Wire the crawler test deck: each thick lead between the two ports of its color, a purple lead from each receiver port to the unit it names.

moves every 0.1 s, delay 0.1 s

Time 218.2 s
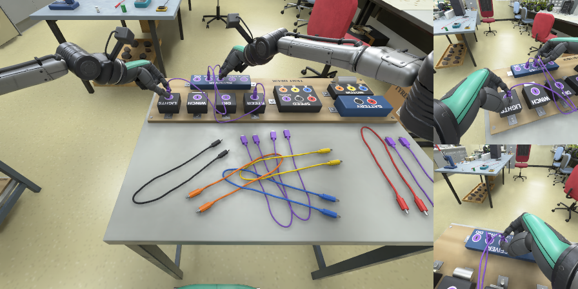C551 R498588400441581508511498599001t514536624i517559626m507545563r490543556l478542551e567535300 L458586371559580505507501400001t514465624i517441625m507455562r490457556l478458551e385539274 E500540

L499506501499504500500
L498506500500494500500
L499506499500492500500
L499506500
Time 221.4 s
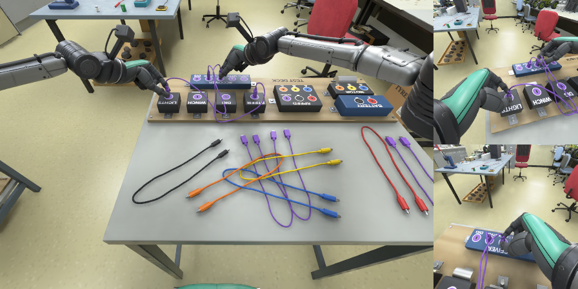C551 R498588400442581508511498599001t514536624i516559626m507545563r490543556l478542551e567535300 L457586372559580505511498401001t515465624i517442625m507455562r490457556l478458551e385536275 E500540

L498508501495502500500t502483494
L498508501497506500500
hold
L500507499500501501500
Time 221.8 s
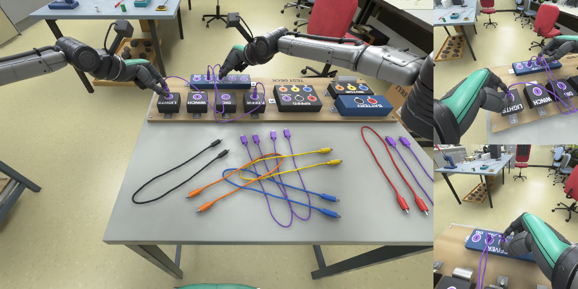C551 R498588400441581508511498599001t514535624i516559626m507545563r490543556l478542551e567535300 L457586372560580499507493401001t516465624i516441625m507455562r490457556l478458551e386536276 E500540

hold
Lt500484494
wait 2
L500505500t500491497i501509497
L500503500t500499500i500501500
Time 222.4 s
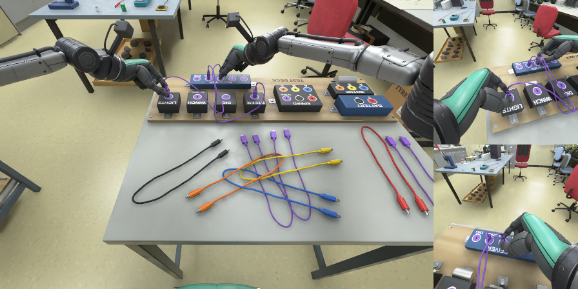C551 R498588400441581508511498599001t514535624i516559626m507545563r490543556l478542551e567535300 L457586372559580500508494400001t516464624i516441625m507455562r490457556l478458551e386536276 E500540

L500501500t500501500i500499500
L500500500t500501500i500499500
Lt500502500i500498500
L501499501500500501500t500502500
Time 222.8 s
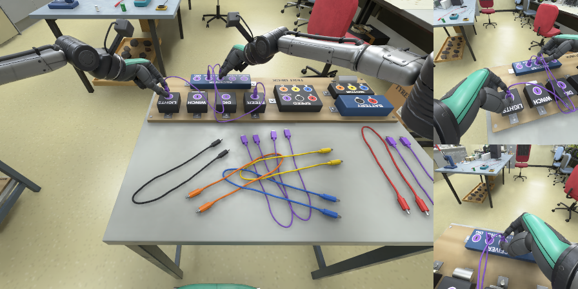C551 R498588400441581508511498599001t514535624i516559626m507545563r490543556l478542551e567535300 L457586371559581499508494401004t516466624i516439626m507455562r490457556l478458551e386536276 E500540

L502497501500500508500i500498500
L504494500500500517500m500500502r500501502l500501501
L506492500500500522500t500501500m500501507r500502506l501502505e514479513
L506492500500501523500t500502500i499499499m500501505r500501504l500501503
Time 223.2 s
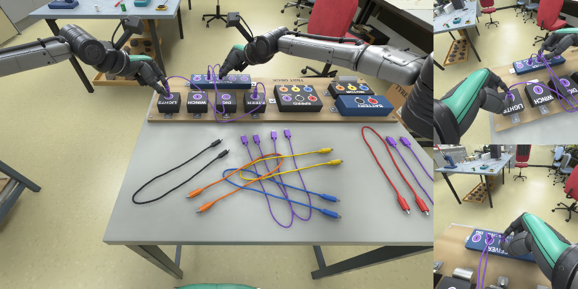C551 R498588400442581508511498599001t514535624i516559626m507545563r490543556l478542551e567535300 L458585371547588499508495401007t515468624i516437626m507455564r490457557l478459552e388533277 E500540

L505492500501501523500i499500500m500502505r501503504l501502503
L505493500501500524500m499502504r500502504l501502503
L506493500501500524500r500501505
L506493500500501522500m500500502l500500502
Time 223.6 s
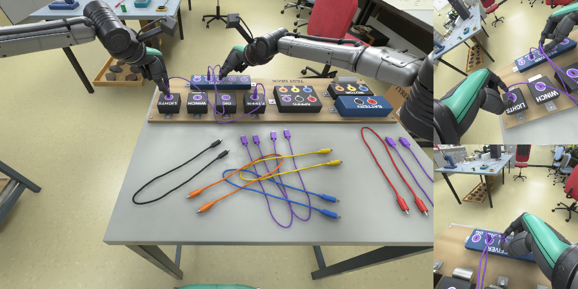C551 R498588400442581508511498599001t514535624i516559626m507545563r490543556l478542551e567535300 L459583372517599499509498400008t515470624i515436626m506458570r490460563l479462557e395526283 E500540

Rt502517494 L504496500500501514500m500499502l500500501
L502498501500500506500l500500501
Ll500500501
Lm500499502
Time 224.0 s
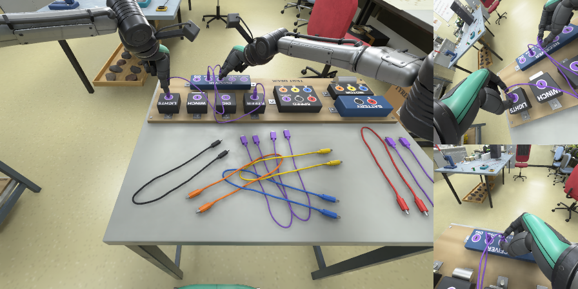C551 R498588400441581508511498599001t514535624i516559626m507545563r490543556l478542551e567535300 L459581371500600499508499400008t515470624i515436626m506458573r490460566l478462559e401523287 E500540

L500501500
Ll501499501
hold
hold
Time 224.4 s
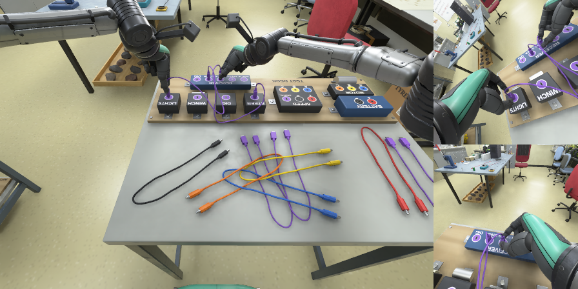C551 R498588400442581508511498599001t514535624i516559626m507545563r490543556l478542551e567535300 L460581371500600499508499400008t515470624i515437626m506457574r490460566l479461560e401523288 E500540

hold
L500501501
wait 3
L500501502t500496501i501506500
hold
L499501502t500496500i501506499
Rt501517494
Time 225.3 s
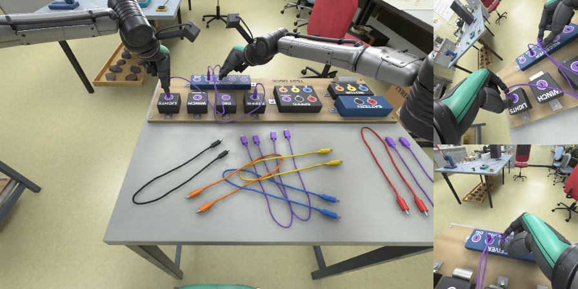C551 R498588400442581508511498599001t514535624i516559626m507545563r490543556l478542551e567535300 L460582372500600499508499400004t515467625i516441626m506457574r490460566l479461560e401523288 E500540

L499502501t500494498i501507498m500500499r500500499l500500499
L500504501t500498500i500501500m499500500r501500500l500501500
L500506501t500497499i500502499r500500499
L500507500t501491497i501508497m500500498r500500498l500500498e501500501
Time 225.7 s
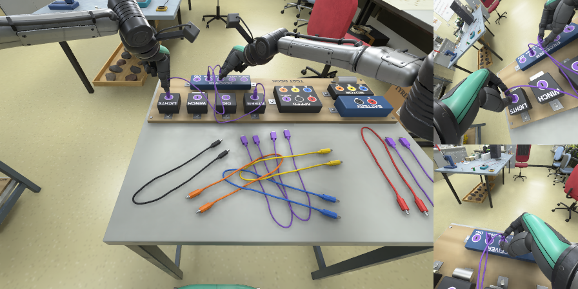C551 R498588400442581508511498599001t514536624i516559626m507545563r490543556l478542551e567535300 L459582372500600499508499400000t515464624i517445625m506457574r490460566l479461559e401523288 E500540

Lt502484494i503515493m501500497r500500497l501500497e500499500
Lt502483494i503516493r500500497
Lm500500497r500500497l501499497
Lm500500497r500500497l501500497
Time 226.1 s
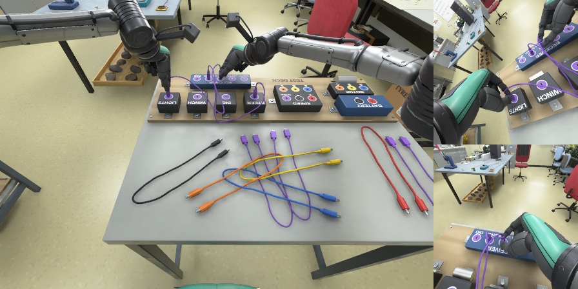C551 R497588400441581508511498599001t513536624i516559626m507545563r490543556l478542551e567535300 L459582372500600500508500400000t516462623i518446624m507457572r490460563l479461557e401522288 E500540

Lt502484494m500500497r500500497l500500498
Lm500500497r500500497l500500498
hold
Li502516493m500500497r500499498l500499498
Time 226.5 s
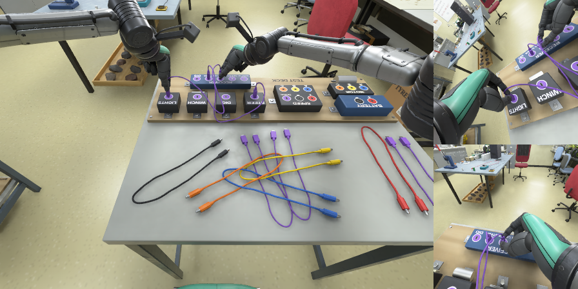C551 R497588400441581508511498599001t513536624i516559626m507545563r490543556l478542551e567535300 L460582372500600500508500400000t515461623i517446624m507456567r491460559l479461554e401522288 E500540

L499507500
L499508500m500500497r499499498
L499510499
L498512499m500499498r499499499l500499499
L498514499
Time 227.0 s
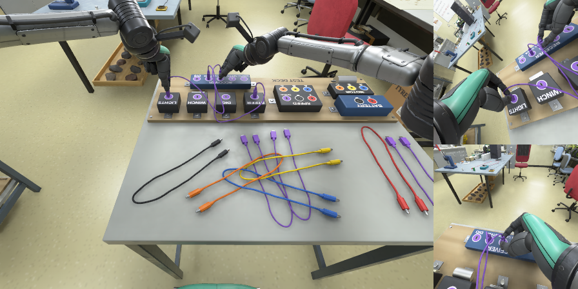C551 R498588400441581508511498599001t513536624i516559626m507545563r490543556l478542551e567535300 L460582372500600500508500400000t515461623i516446624m507456564r490459557l479460552e401522288 E500540

L498516499
L499518499r500498499l500499499
R499503501 L499516500
hold
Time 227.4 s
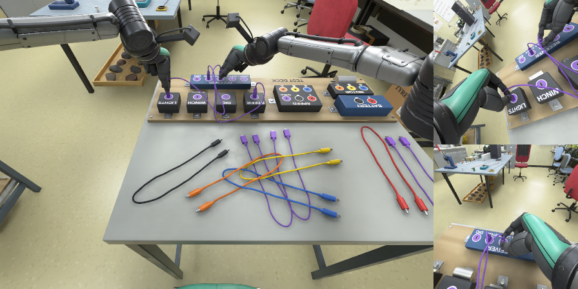C551 R498588400442581508511498599001t513536624i516559626m507545563r490543556l478542551e567535300 L459583372500600501508501400000t515460623i517447624m507455563r490458556l478459551e401523288 E500540

L498513500
L498507500
L499504500
hold
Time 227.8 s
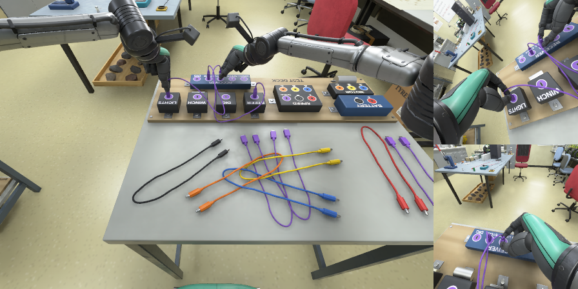C551 R497588400441581508511498599001t513536624i516559626m507545563r490543556l478542551e567535300 L459583372500600501508501400000t515460623i517447624m507455563r490457556l478458551e401523288 E500540

hold
Rt502513496i502487496 L499503500
Rt501504499i501496499 L499502500t501491496i501509496m500500502r500501502l500501501
R500502500t500499500i500501500 L499502501t500503500i499497500m500501507r500501504l501502505
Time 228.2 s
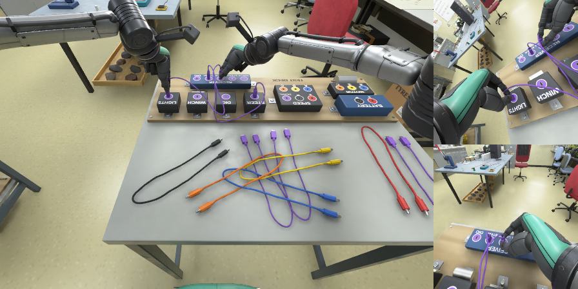C551 R497588400442581508511498599001t513536624i516559626m507545563r490543556l478542551e567535300 L459583372500600500508500400000t515461623i517446624m507455563r490457556l478458551e401523288 E500540

R500500500t500499500i500501500e499495500 L499500501t500510501i499488501m500501506r500504507l501502508
R504495500t500498500i500501500 L499493501t500511501i498486501m500501508r500502508
R508487499t500498500i500502500 L500484500t500511501i499489501r500501505l500501504
R515479496t500494500i499505500m500500502r500499501l500499501 L501472497500503500500t500505501i499496501r500499503l500500502
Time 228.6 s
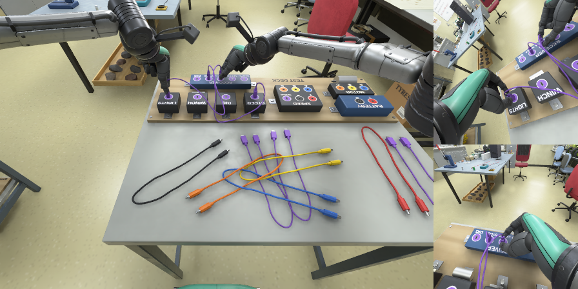C551 R498587400442581508511498599004t513533624i516561626m507545563r490543556l478542551e567534299 L459582372500600499508499400007t515469624i516437625m507457570r490460563l479460558e401523287 E500540

R520473491500499499500t501494500r500500503l500500503 L501467494500507500500t500501500m499500502e494487493
R524471480501495495500m500499507r500499505l501498505 L500472488500517500500t500499500i500501500r500500501e486491488
R524475467502490490500t502498500m500499504r500497505l500499503 L499483484501527500500e479499484
R518485458503484485500t501500500i500501499m499499507r500498505l501498504 L499494482501533500500e477506483
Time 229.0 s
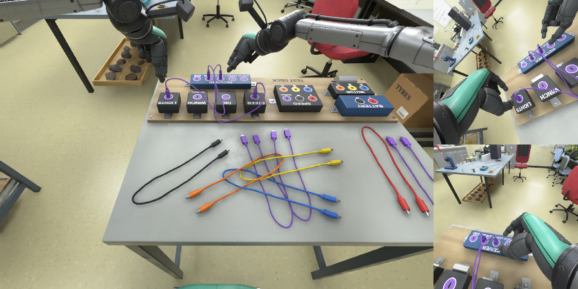C551 R505578396444582507509497600012t514527624i515566626m507544566r490543559l478541554e576528297 L459571370500600499498499400013t515473624i515433626m506457574r490459566l478461560e398518285 E500540

R510496454504479480500m499500505r500499504 L499502484501535499500
R504505456504477477500m499500505l501499503 L500507486501535499500
R502508459504476476500m500500502r500500502 L500510488501535500500
R500508461504476476500m500500502r500500502l500500502e507485492 L500510488502535500500
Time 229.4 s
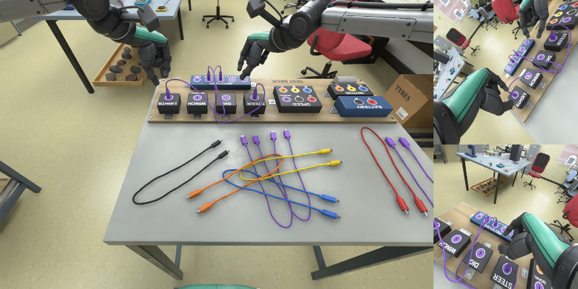C551 R512576380465594501483493598013t515527624i515567625m506543573r490540564l479539558e588521290 L459571364501600501453502412013t515473624i515433625m506457574r490460566l478461560e390523279 E500540

R498507460504477477500 L499509488504534500500
R494507459506478477500 L499509487507534500500
R490507459507478476500 L499509487510533501500e493512494
R485506460510479476500 L500510486513532501500
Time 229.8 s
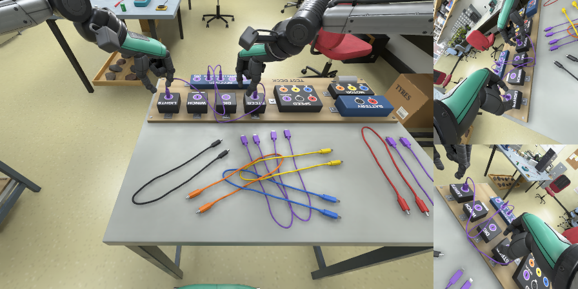C551 R513579363496600502451497587013t515527624i515567625m506543574r490540566l479539560e591515287 L459574359502600507418505442013t515473624i515433625m506457574r490460566l478461560e387529277 E500540

R481506461513481477500 L499510486516531500500
R476505462516482479500e484480502 L499511486519529499500
R474505463519484480500 L498511486521527499500
R473505464522485481500 L498511486524525498500
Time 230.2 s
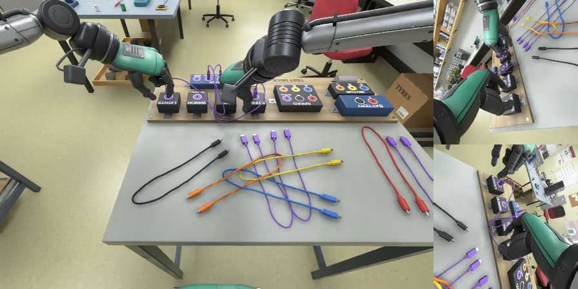C551 R508581349524594522429502571013t515527624i515567625m506543574r490540566l479539560e587508286 L460578354508596526402513483013t515473624i515433625m506457574r490460566l478461560e383534272 E500540

R472507464524486483500 L498511486526523497500
R470506462525488485500 L498512486527522497500
R467507459525489488500e450499517 L498513486527522497500
R467507458520491492500e447506516 L497515484527522496500
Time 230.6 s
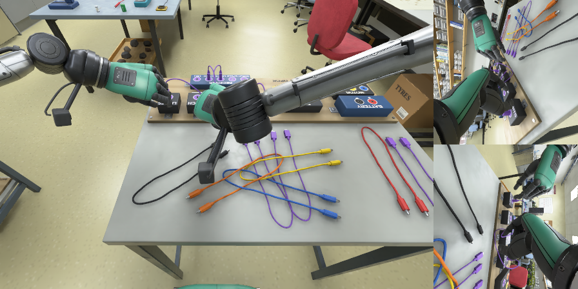C551 R497583335537574556417499556013t515527624i515567625m506543574r490540566l479539560e575505291 L459582349523582553403515520013t515473624i515433625m506457574r490460566l478461560e378541264 E500540

R469509461514494495500e455520517 L497518482526520496500
R476509468507498497500e469531516 L499521479519515497500e496507487
R483512476e480534513 L500524478511509499500e494505484
R490512485e489527508 L501520483505504499500e496504489
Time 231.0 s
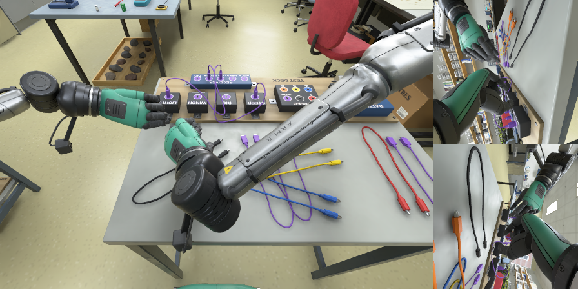C551 R485585320537557574412495547013t515527624i515567625m506543574r490540566l479539560e558511297 L459588343542560568412507547013t515473624i515433625m506457574r490460566l478461560e375546255 E500540

R495510492e495520505 L500516489
R499506496 L500508495
hold
L500500500
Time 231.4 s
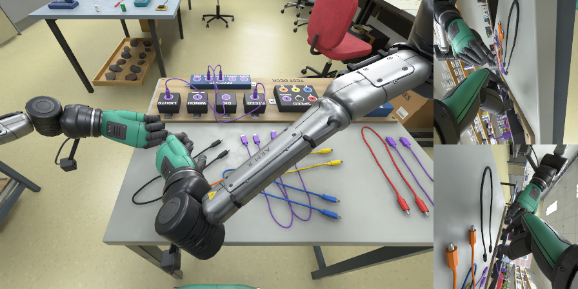C551 R482589316537557574412495548013t515527624i515567625m506543574r490540566l479539560e554520300 L459594338545557569414506551013t515473624i515433625m506457574r490460566l478460560e373547252 E500540

R500500500
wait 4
L500499500
hold
hold
hold
B499500496
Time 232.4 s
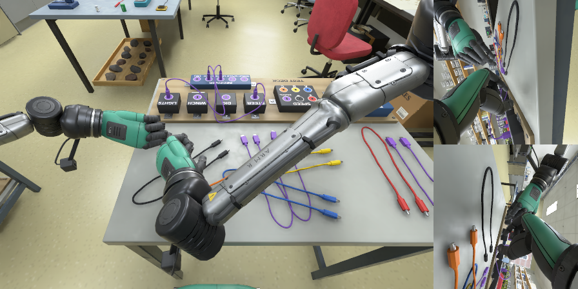C551 R482589316537557574412495548013t515527624i515567625m506543574r490540566l479539560e554520300 L459594338545557569414506551013t515473624i515433625m506457574r490460566l478460560e373547252 E500540

B496502483
B491506465
B487510448
B484512436
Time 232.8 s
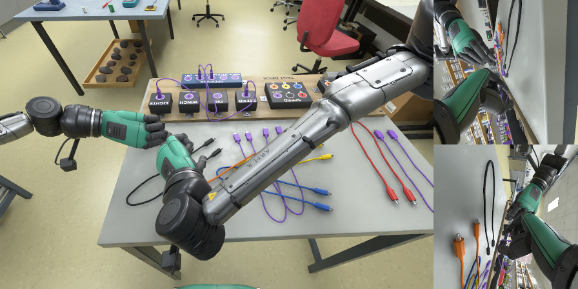C551 R482590316537557574412496548013t515527624i515567625m506543574r490540566l479539560e553520301 L459594337545557569414506551013t515473624i515433625m506457574r490460566l478461560e373547250 E500540

B483513430
B482514429
B484513435
B487510446
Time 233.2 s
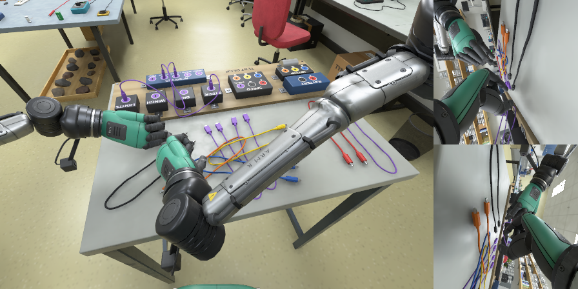C551 R482589316537557574412495548013t515527624i515567625m506543574r490540566l479539560e553520302 L459594338544557569414506551013t515473624i515433625m506457574r490460566l478461560e373547250 E500540

B491507462
B495503480
hold
hold
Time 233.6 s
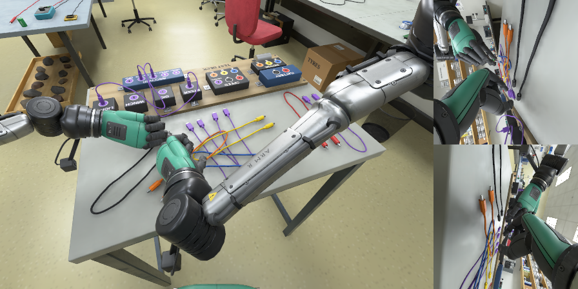C551 R482589316537557574412495547013t515527624i515567625m506543574r490540566l479539560e554520300 L459594338544557569414506551013t515473624i515433625m506457574r490460566l478460560e373547252 E500540

hold
hold
L500499499
hold
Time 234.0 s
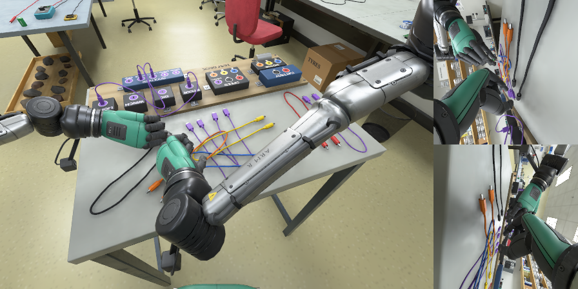C551 R482589316537557574412495548013t515527624i515567625m506543574r490540566l479539560e554520300 L459594338545557569414506551013t515473624i515433625m506457574r490460566l478461560e373547252 E500540

hold
hold
L499504503i500501500
L498509505500499500500t501494499i501506499m500500499r500500499l501500499
L499514505t500498500i500502500m500499500r500500501l501500500
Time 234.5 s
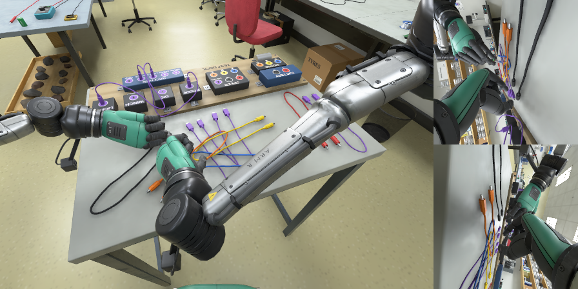C551 R482589316537557574412495548013t515527624i515567625m506543574r490540566l479539560e554520300 L459595338544557569414506551012t515473624i515434625m506457574r490460566l478460560e373547252 E500540

L500515503t500495499i500505499m500499499r500500499
L500514501t499501500i499498500m500500501r500500501
L499510500
L500506500t500502501
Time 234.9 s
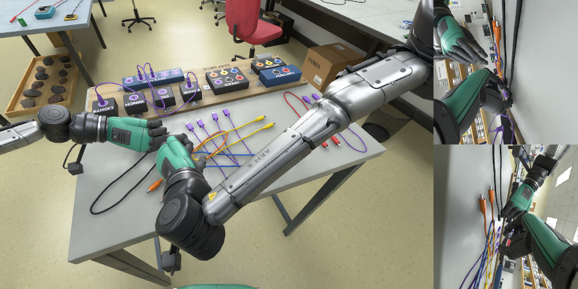C551 R482589316537557574412495548013t515527624i515567625m506543574r490540566l479539560e554520300 L459601339544557570414506550007t514469623i515437625m506457574r490460566l479461560e374549253 E500540

Lt502503501
Lt502499500i500502500m500500499r500500499
L500503500500500501500t503494499i501506499m500500497r500500497l500500498
Lt503491498i501509498
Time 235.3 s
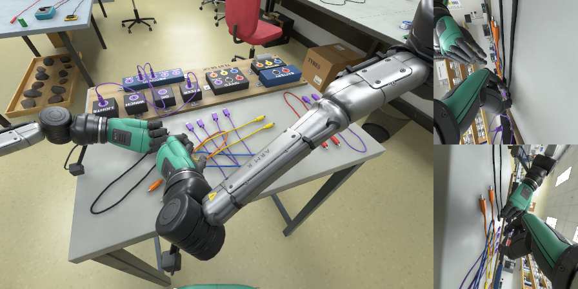C551 R482589316537557574412495548013t515527624i515567625m506543574r490540566l479539560e554520300 L459601340544556570413506550007t513469624i515436625m506457575r490460566l479461560e374550253 E500540

Lt502493498i501507498m500500497r500500497l500500497
Lt502493498i501510497m500500497r500500497
Lt502490497i502515495m500500497r500500497l501500498
Lm500500497r500500497l501499498
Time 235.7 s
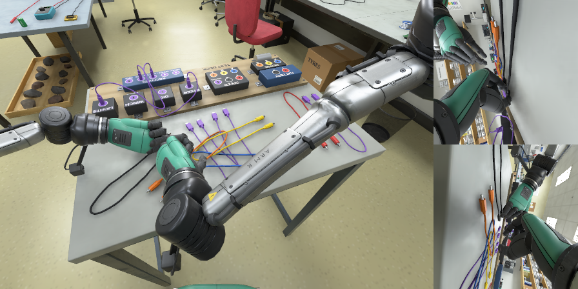C551 R482589316537557574412495548013t515527624i515567625m506543574r490540566l479539560e554520300 L459601340544556570414505550000t514462622i515439625m506456570r490460562l479460556e374550253 E500540

Lm500500497r500500497l501499498
Lt502491497m500500497l500500498
Li503515495m500500497r500499497l500500498
Lm500500497l500500498
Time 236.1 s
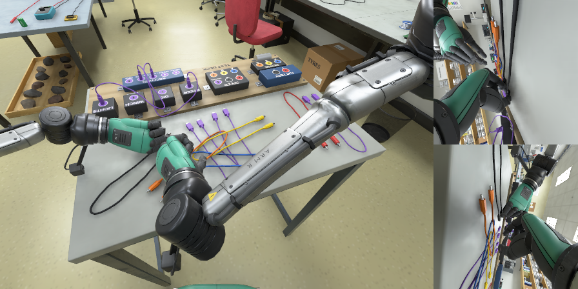C551 R482589316537557574412495548013t515527624i515567625m506543574r490540566l479539560e554520300 L459601340544556570414505550000t514461622i516439625m506456567r490460559l479460554e374550253 E500540

Lm500500497l500499498
hold
Lt502490497m500499498r499499499
L498500501
L498493500
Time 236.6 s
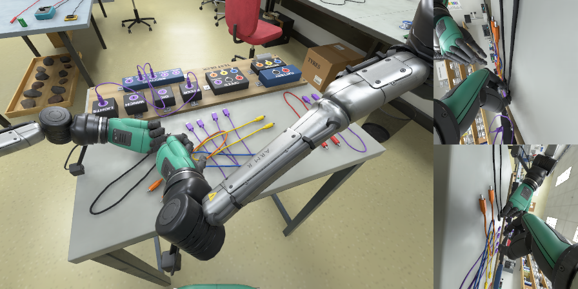C551 R482589316537557574412495548013t515527624i515567625m506543574r490540566l479539560e554520300 L459601340544556570414505550000t515461622i516440625m506456563r490459557l479459552e374550253 E500540

R497500502 L496485502i502516495r500498499l500499499
R493499506e502511502 L491479505t501491497i501512496
R487499511e501517503 L483481509t500495498i500506498
R481500517e493514502 L475489515t500497499i501504499
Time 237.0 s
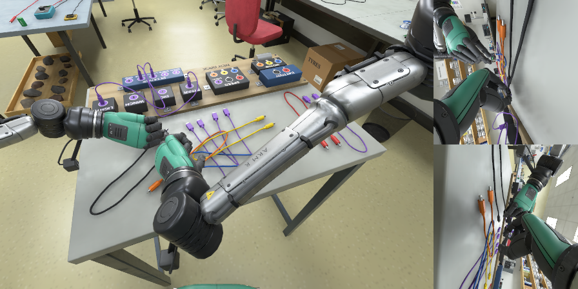C551 R481589317537557574412495547013t515527624i515567625m506543574r490540566l479539560e554521300 L457596340544557570413505550000t515463623i516441625m506455562r490457556l478458551e374548252 E500540

R474501521e484507501 L471495518m500500501
R469502525e480505501 L472499517t500495499i501505499r500500501l500501501
R470506524e478508500 L477500513
R476511520 L484500509
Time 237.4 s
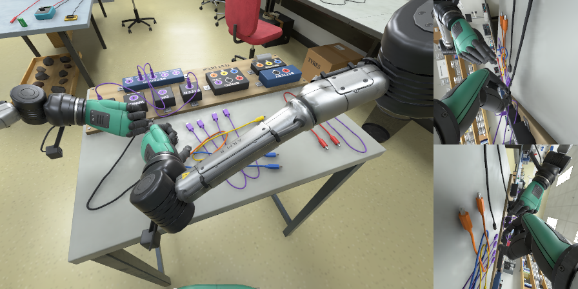C551 R472590324537557574412496548013t515527624i515567625m506543574r490540566l479539560e549525301 L447593346544557570413505550000t515463623i516441625m506455563r490457556l478458551e374547253 E500540

R484514513 L490498506
R493516506 Li501507498
R497512502
hold
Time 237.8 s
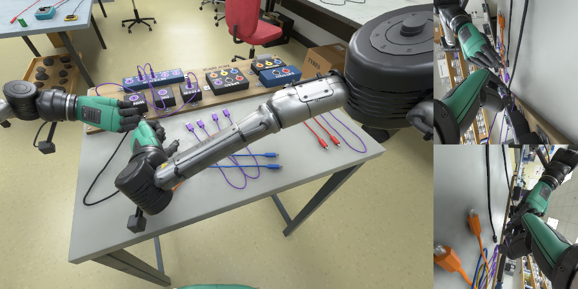C551 R464595330537557574412496548013t515527624i515567625m506543574r490540566l479539560e543530301 L442593349544557570414505550000t515463623i516440625m506455563r490457557l478459552e374548254 E500540

hold
hold
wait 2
L499500500
hold
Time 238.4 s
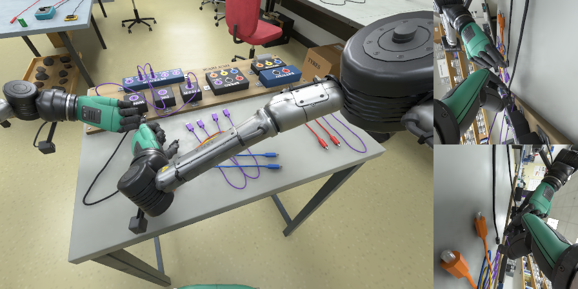C551 R464597331537557574412495547013t515527624i515567625m506543574r490540566l479539560e543531301 L442593349543557570413505550000t515463624i516441625m506455563r490457557l478459552e374548254 E500540

hold
hold
R503502502500502501500t500501500
R504504504501503501500t501506499i501496499m500500499r500500499l500500499
R504508503501503500500t500501500i500499500m500501500r499500500
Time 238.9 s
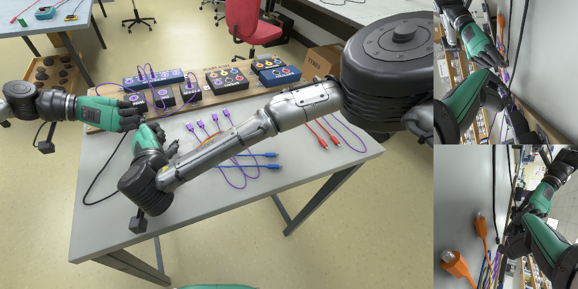C551 R464597331537557574412495548012t515527624i515567625m506543574r490540566l479539560e543531301 L442593349543557570413505550000t515463624i516441625m506455563r490457557l478459552e374548254 E500540

R501510501t500504499i500497500e501511501
R500510500t501508497i501492498m500500498r500500498l501501498e503515501
R500507500t500499500i499500500m500500501r501500500l501500500e503514500
R501504500t501496501i499502501m500500501
